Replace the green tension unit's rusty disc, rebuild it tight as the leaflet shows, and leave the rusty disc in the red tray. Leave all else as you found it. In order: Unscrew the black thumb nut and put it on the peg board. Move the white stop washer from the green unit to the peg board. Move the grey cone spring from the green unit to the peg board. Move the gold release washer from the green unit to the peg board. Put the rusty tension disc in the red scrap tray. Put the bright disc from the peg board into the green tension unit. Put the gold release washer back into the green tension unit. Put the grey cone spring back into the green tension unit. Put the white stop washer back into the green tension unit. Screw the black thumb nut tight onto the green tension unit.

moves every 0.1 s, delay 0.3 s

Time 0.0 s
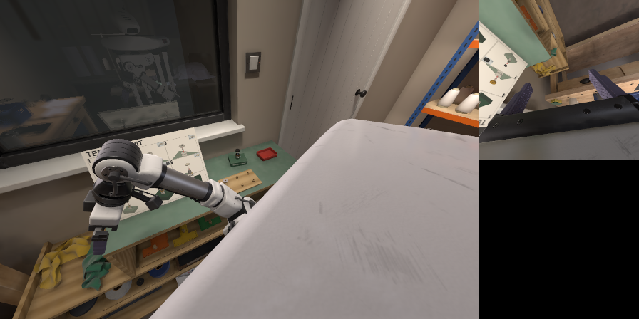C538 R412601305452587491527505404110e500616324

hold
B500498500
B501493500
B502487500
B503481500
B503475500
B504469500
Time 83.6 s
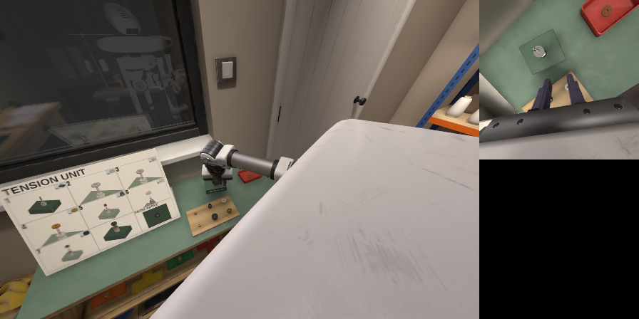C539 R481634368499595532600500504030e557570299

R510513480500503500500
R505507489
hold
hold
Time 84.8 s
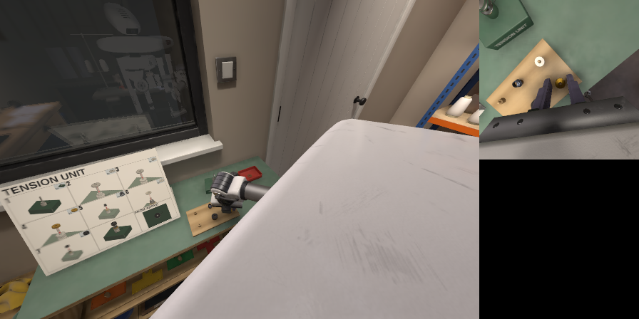C539 R490648350501595531600500496030e566576287

R500500500499500500487
hold
R500500500500500500500
hold
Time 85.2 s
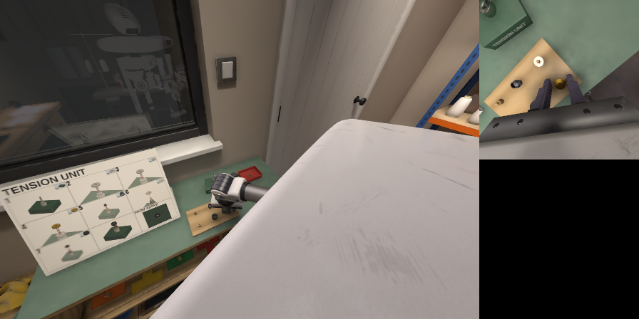C539 R490649350501595531600500496030e566576287

hold
hold
hold
R500500500500500500496
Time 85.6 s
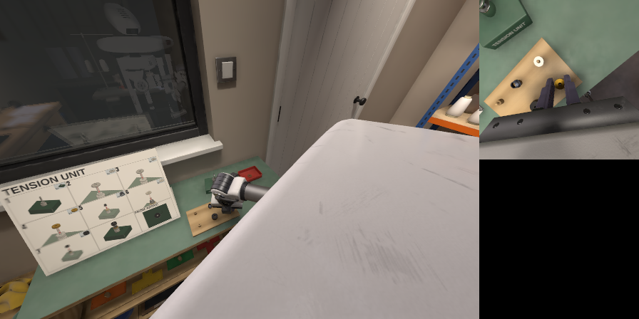C539 R490649350501595531600500496020e566576287

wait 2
R500493500
R499484502
R495476511500498500500
R489472522500496500500e490490514
R483474532500495500500
R480477539500494500500
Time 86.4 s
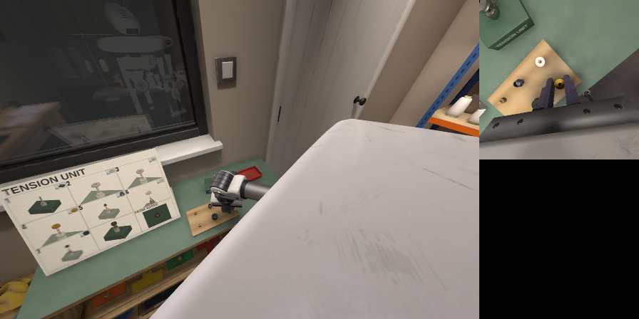C539 R490646350501595531600500496020e566574287

R479478542500494500500
R478480543501495500500
R477486544501495500500
R478491543501495500500
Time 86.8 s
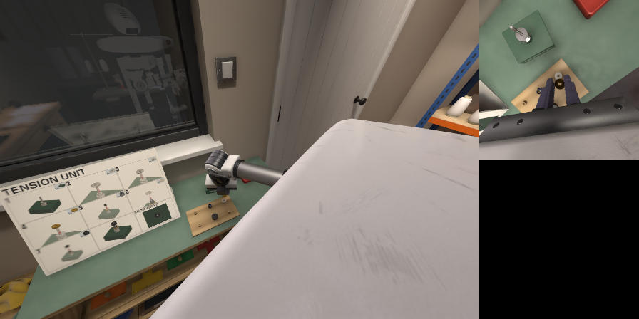C539 R483635363499595530600500503020e559570296

R483496535501496500500
R488499524501497500500
R494500512
R498500504
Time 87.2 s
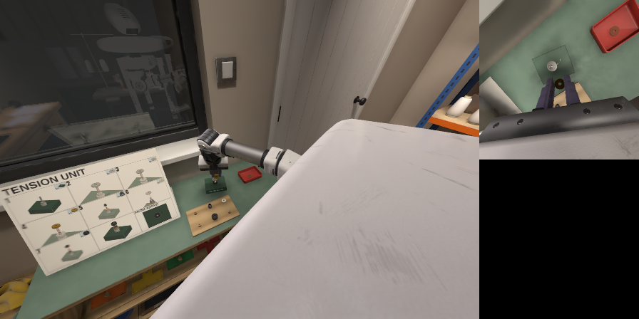C539 R473628382497595530599500511020e547569309

hold
hold
R500507500
R500513500
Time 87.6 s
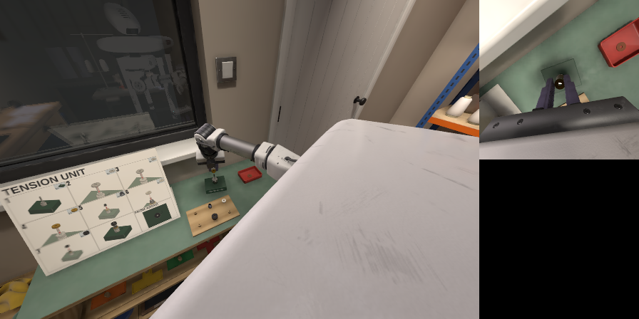C539 R470628388496595531599499514020e542569312

R500513500
R500511500
R500512500
R500514500
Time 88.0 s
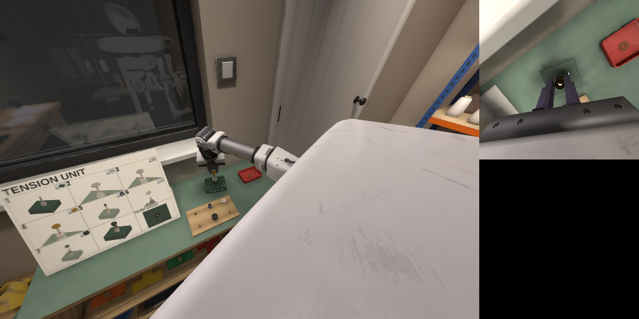C539 R470632388496595531599500513020e542571313

R500515500
R500514500
R500509500
hold
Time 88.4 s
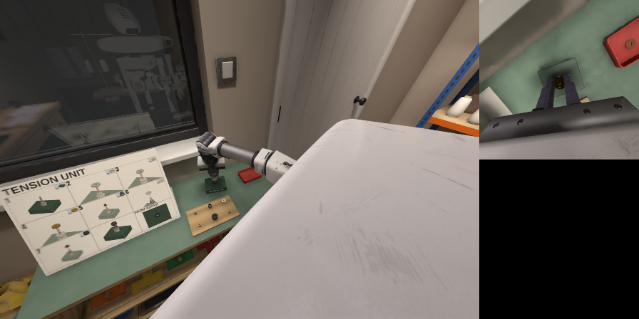C539 R470637388496595531599500514020e542573313

hold
R500500500500500500515
R500500500500500500510
hold
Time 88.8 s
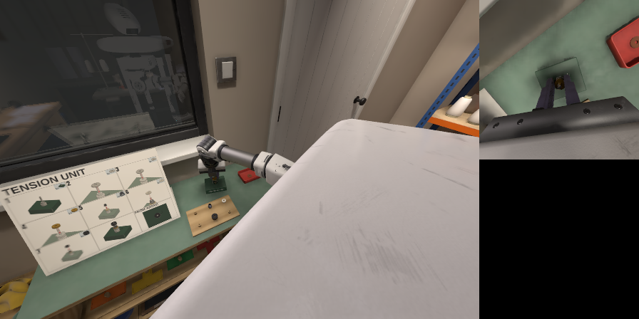C539 R470640388496595531599500514020e542575313

hold
hold
hold
hold
hold
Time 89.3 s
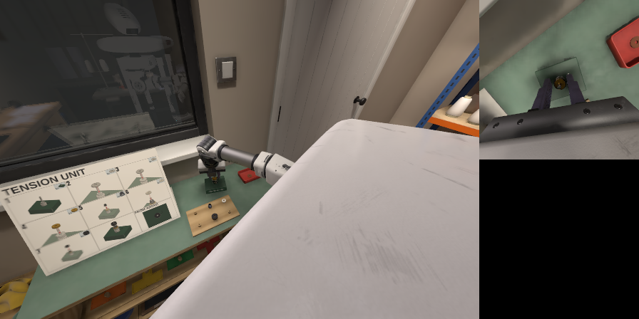C539 R470640388496595531599500514030e542575313

R500494500e500500500
R500488500e501498499
R500482500
R500478497500500500497
R499480482500498500500
R498486464501497500500
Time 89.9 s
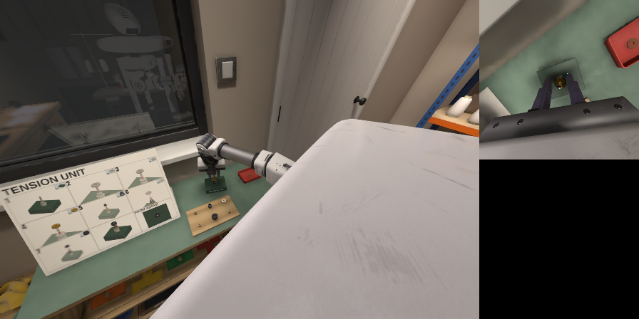C539 R470637388496595531599500514030e542575313

R498501455501497500507
R498515452501497500514
R497526454501497501500
R497529458500497501496
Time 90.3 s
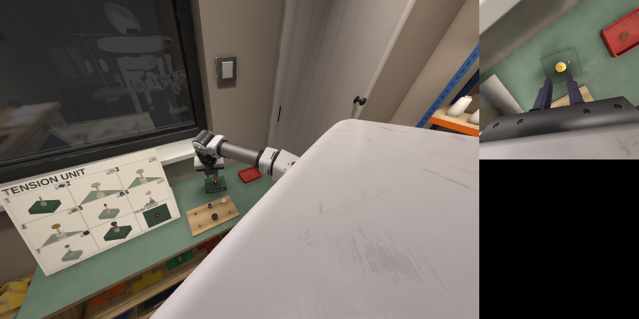C539 R469629378495595532599499516027e546570309

R498525466500497500500
R499519476
R499510487
R500503496e502507499
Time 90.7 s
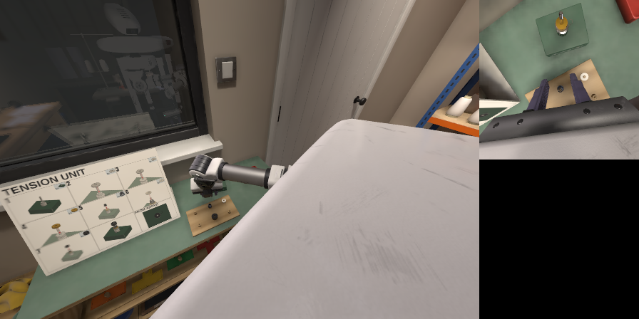C539 R469640359493594533598500521041e554572302

Re502504499
hold
hold
hold
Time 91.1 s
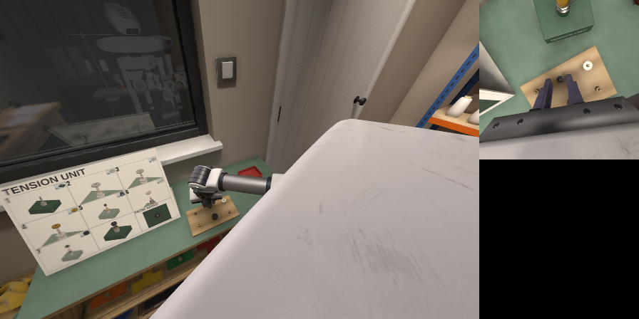C539 R468644354493594533598500522027e556575301

R500506500
R500512500
R500512500
R500509500
R500505500
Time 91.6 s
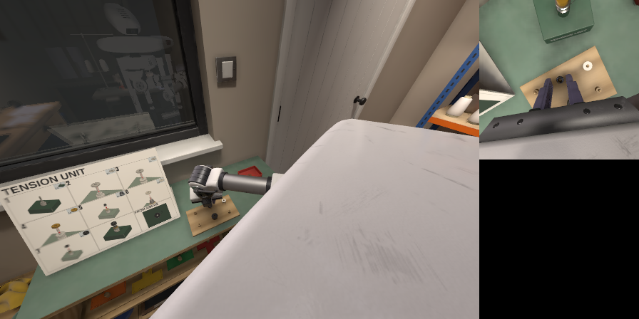C539 R469644354493594533598500522027e556575301

hold
R500501500
R500501500500500500484
hold
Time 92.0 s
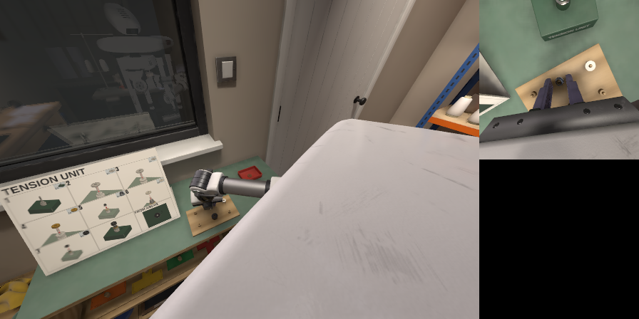C539 R468648354493594533598500522027e556577301

hold
hold
hold
hold
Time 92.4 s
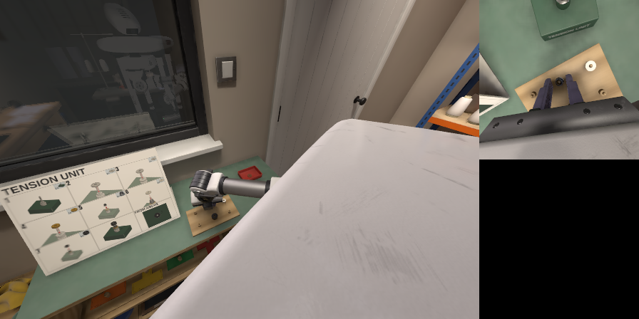C539 R468649354493594533598500522023e556577301

R500493500
R500484502
R501474511500501500500
R502467523500503500500
R502466534500503500500
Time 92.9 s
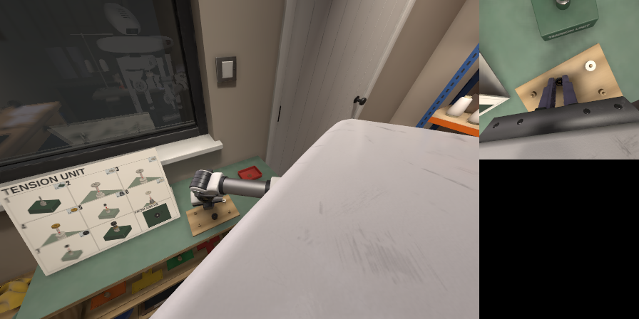C539 R468648354493594533598500522014e556577301

R502470542500503500500
R502477548500503500500
R502485549501503500500
R502493541501503500500
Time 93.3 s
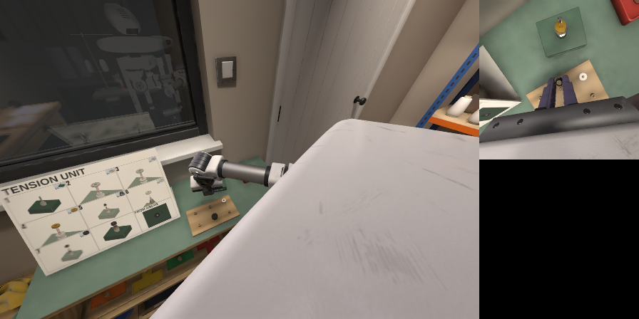C539 R469635363494594533598500519014e553570303

R502498530
R501500516501501500500
R501500505
hold
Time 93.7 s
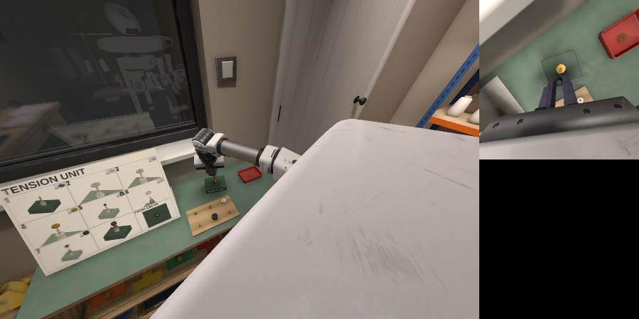C539 R470628383495594533599500514014e545568310

hold
R500507500e501508501
R500513500
R499513500
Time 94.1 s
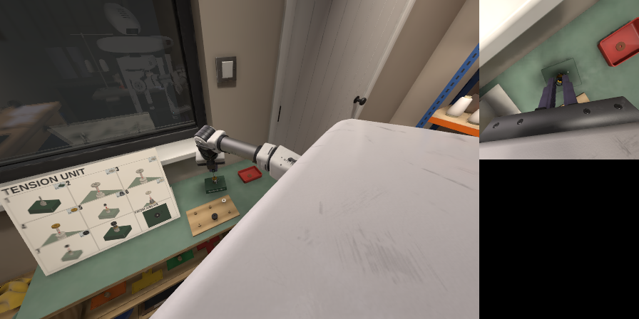C539 R470627387496594534599500513014e544569311

R499510500
R500511499
R500512499
R500512500
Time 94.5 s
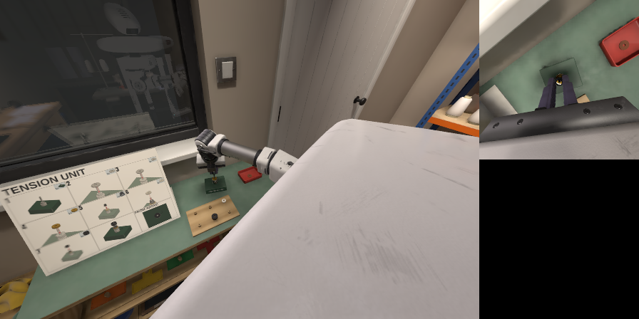C539 R470632387496594534599500513014e544572311

R500511500
R500507500
hold
hold
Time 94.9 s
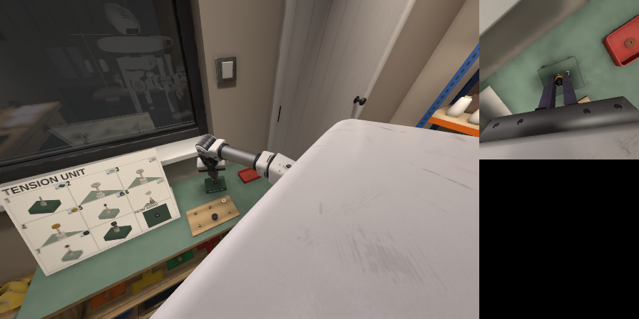C539 R470637387496594534599500513014e544574312

R500500500500500500514
R500500500500500500513
hold
hold
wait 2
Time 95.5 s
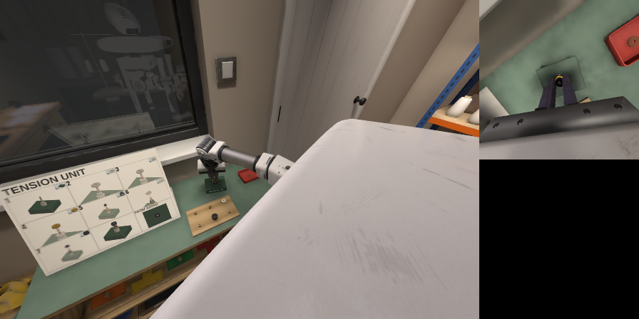C539 R470639387496594534599500513014e544575312

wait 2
R500487500
R501475498
R508475485500501500500
R515485471501503500500
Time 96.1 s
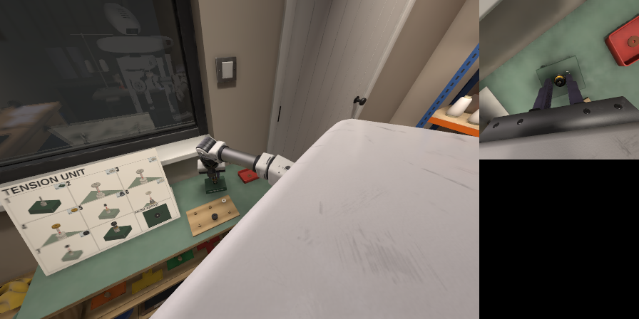C539 R470639387496594534599500513027e544575312

R518502464501504500500
R518518463501503500500
R517529466501503500500
R515532470501503500500
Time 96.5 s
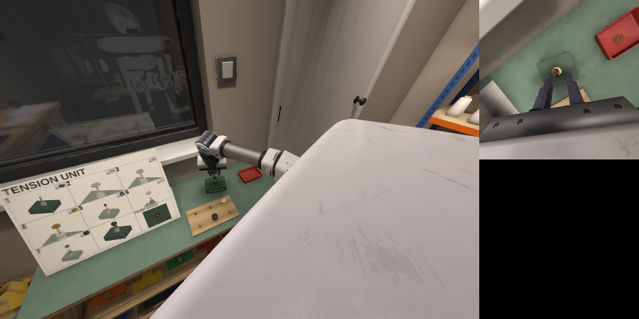C539 R473630381496594535599500511027e549569307

R511527477501502500500e513515486
R508519484500502500500
R504510492
R501503497
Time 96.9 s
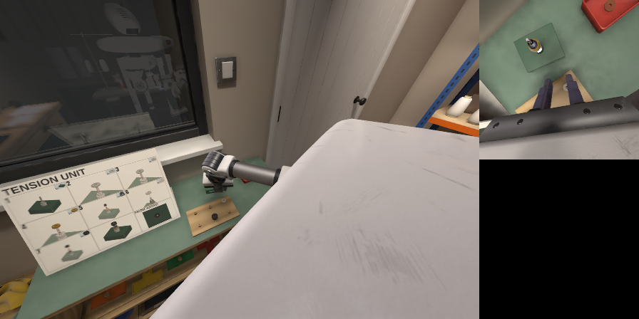C539 R481640366498593537600500506027e559572297

hold
hold
R501508500
R501515500
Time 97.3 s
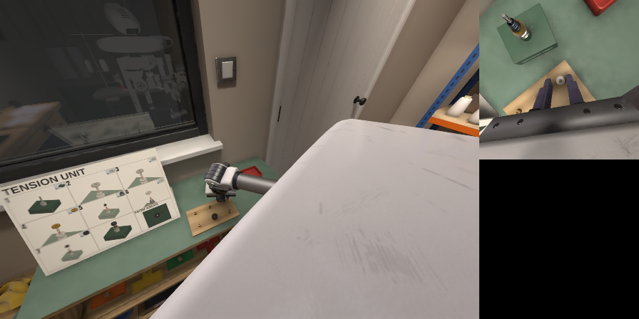C539 R483645362499593537600500505027e561575295

R500515500
R500510500
R500505500
R500502500
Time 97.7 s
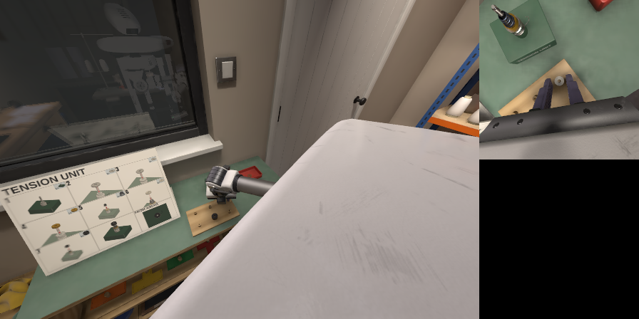C539 R483649362499593537600500505027e561577295

hold
R500500500500500500487
hold
hold
hold
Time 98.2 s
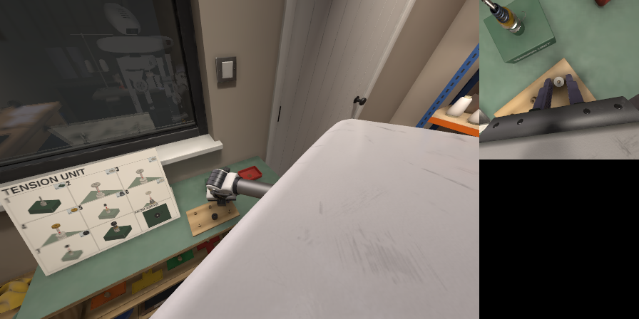C539 R483651362499593537600500505027e561579295

hold
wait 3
R500490500
R499479501
R496469508500499500500
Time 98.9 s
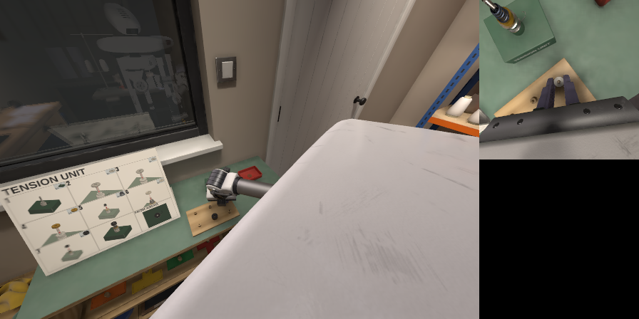C539 R483651362499593537600500505018e561579295

R492465516500497500500
R488466526500496500500
R484470532500497500500e482492520
R481479538500497500500
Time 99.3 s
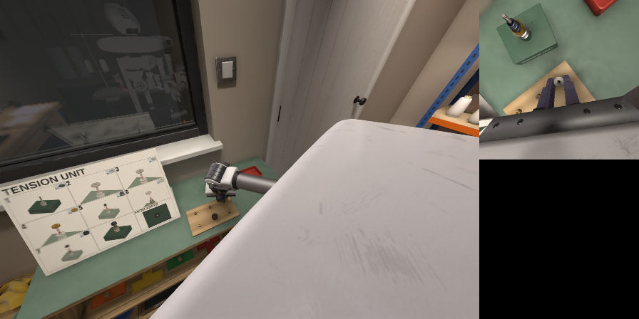C539 R482643363498593537600500505018e560574295

R480490540501497500500
R483497533501497500500
R488501523
R495502512
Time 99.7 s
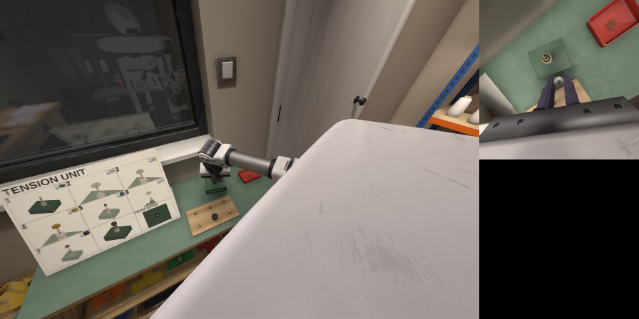C539 R476631376497593536599500510018e552570304

R499501504
hold
hold
R500506500
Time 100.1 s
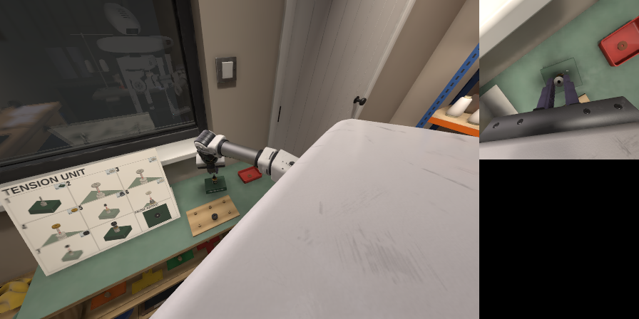C539 R470630387496593537599500513018e545571310

R500512500
R500513500
R500511500
R500510499
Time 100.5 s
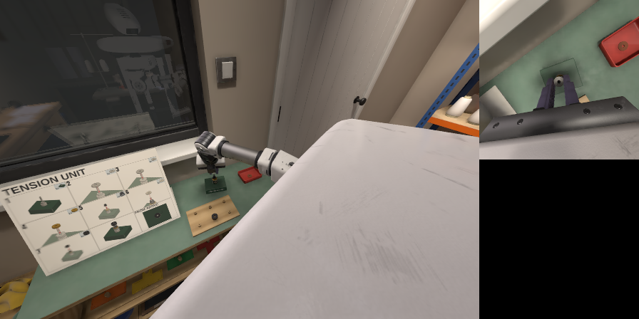C539 R470632387496593537599499513018e545571310

R500509499
R500505500
hold
hold
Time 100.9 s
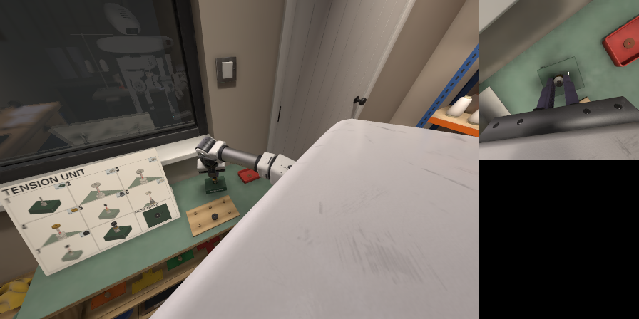C539 R470637387496593537599499513018e545573311

R500500500500500500515
R500500500500500500510
hold
hold
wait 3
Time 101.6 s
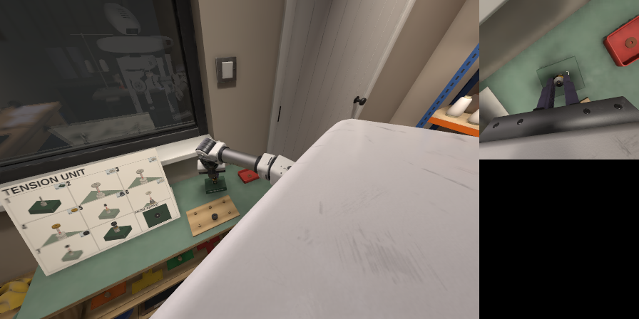C539 R470638387496593537599500513023e545574311

hold
R500489500
R500478497499500500506
R502478481495500499500
R504486465490500499500
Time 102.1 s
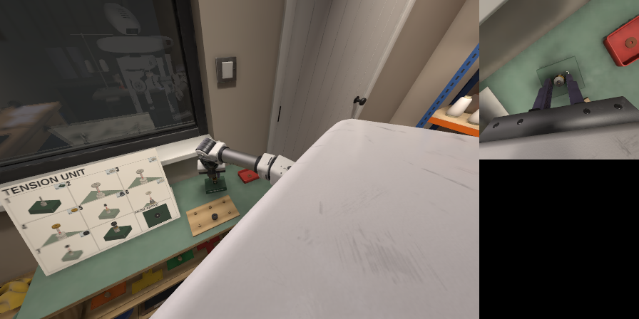C539 R470637387496593537599500513028e545574311

R505499455488500499500
R506512451488500499500
R506520450488500499500
R505523451488500498500e513510490
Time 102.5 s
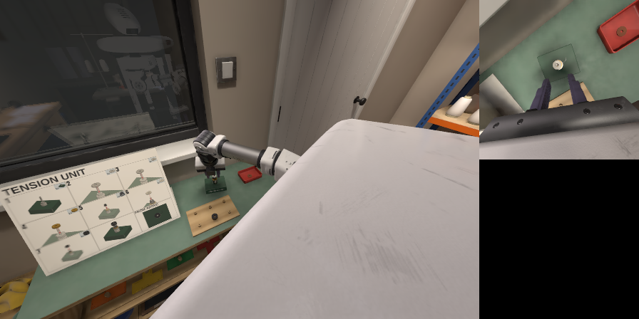C539 R471629377497596528599500513034e547569308

R505524451488500498500
R504523454489500499500
R504518463491500499500
R503512474493500499500
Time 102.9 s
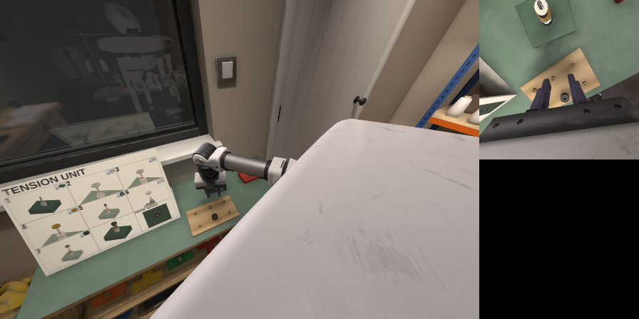C539 R474638355499599512599500513034e553570304

R502506486
hold
hold
hold
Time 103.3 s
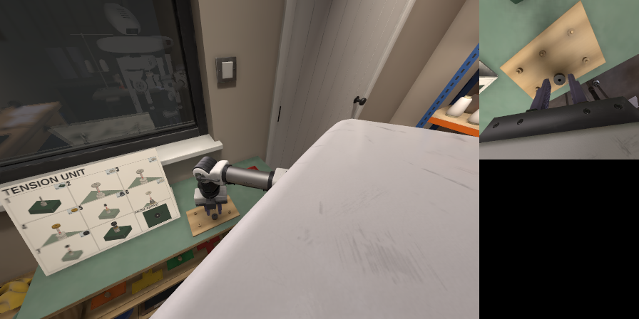C539 R476644341500600500599500513034e556573301

R499506500
R499512499
R500512499
R500508500
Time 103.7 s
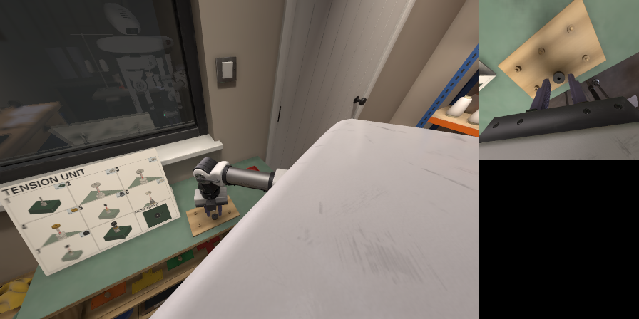C539 R476645341500600500599500513034e556573300

R500505500
hold
R500501500
R500500500500500500485
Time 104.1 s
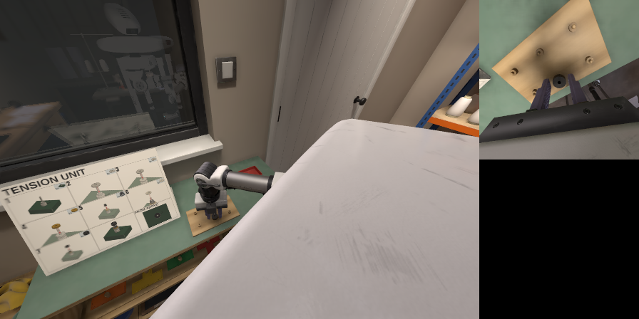C539 R476649341500600500599500513034e556575301

hold
hold
hold
hold
hold
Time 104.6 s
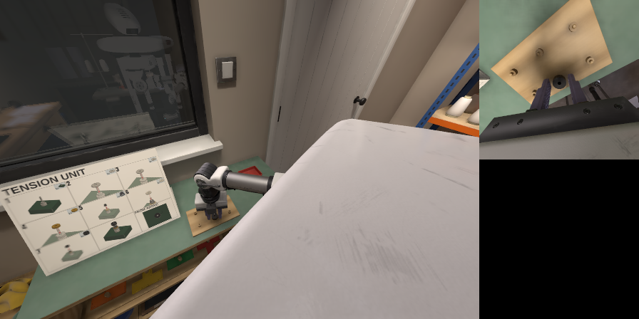C539 R476650340500600500599500513030e556576301

R501500500500500500494
hold
R500500500
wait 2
R500493500
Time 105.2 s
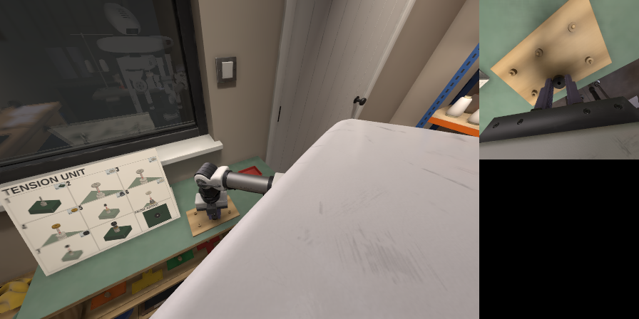C539 R476650340500600500599500513024e556576301

R500485502500499500500
R499477514500495500500
R497472528500490500500
R495473540500487500500
R494477547500487500500
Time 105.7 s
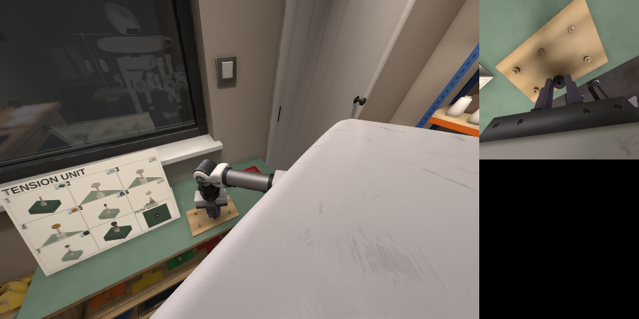C539 R476645341500600500599500515024e556574301

R494479551500487500500
R494480551500487500500
R495481551501487500500
R495482550501488500500
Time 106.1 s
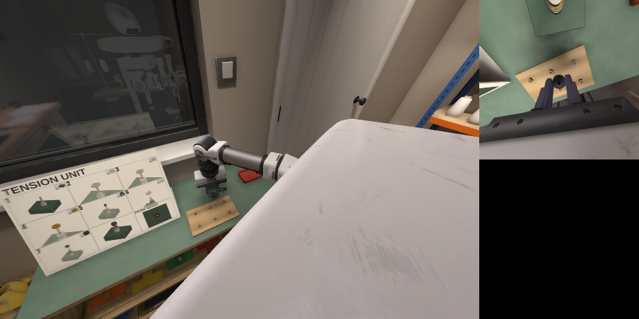C539 R473634359500600499594500533024e549570307

R496486541501490500500
R497491529501493500500
R498496515501496500500
R500499505
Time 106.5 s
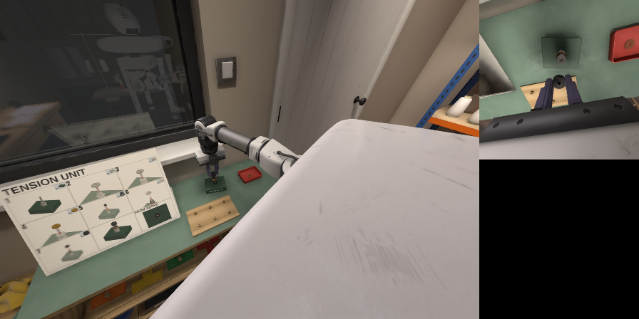C539 R471626381500600499587501550024e537569316

hold
hold
R500508500
R500515500
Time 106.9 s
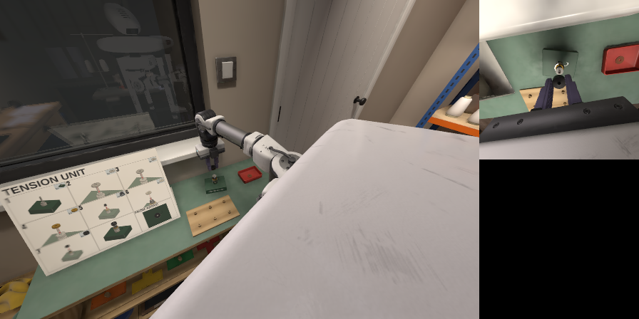C539 R470624387500600500584500554024e531569319

R499518500
R500517500
R500515500
R500512500
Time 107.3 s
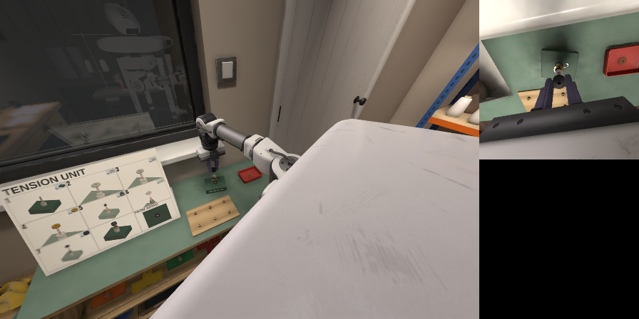C539 R470628387500600499584500554024e531570319

R500507500
hold
R500501500
hold
